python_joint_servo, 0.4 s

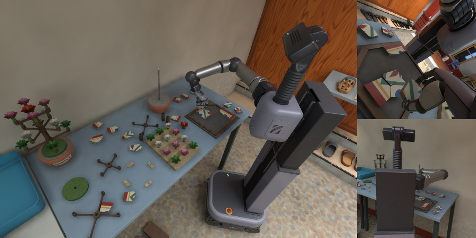R joints 102 62 71 98 -53 -97 -116, 387 -221 100, 1 1 -100, -86 51 0, 29, tips 13 10 105, 12 66 105, 6 38 53, -8 36 47. Torso joints 726. Base. Camera 421 726 867, 8 -72 -69, -99 -16 5
arm.servo_j([1.773, 1.090, 1.244, 1.704, -0.920, -1.700, -2.029])
arm.gripper.move(0.029)
arm.move_thumb(0.013, 0.010, 0.105)
arm.move_index(0.012, 0.066, 0.105)
arm.move_middle(0.006, 0.038, 0.053)
arm.move_ring(-0.008, 0.036, 0.047)
torso.move(0.726)
base.move(0.000, 0.000, 0.000)

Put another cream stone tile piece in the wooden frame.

arm.servo_j([1.772, 1.085, 1.244, 1.699, -0.919, -1.700, -2.029])
arm.gripper.move(0.014)
arm.move_thumb(0.013, 0.026, 0.103)
arm.move_index(0.014, 0.051, 0.102)
base.move(-0.061, -0.020, -0.096)
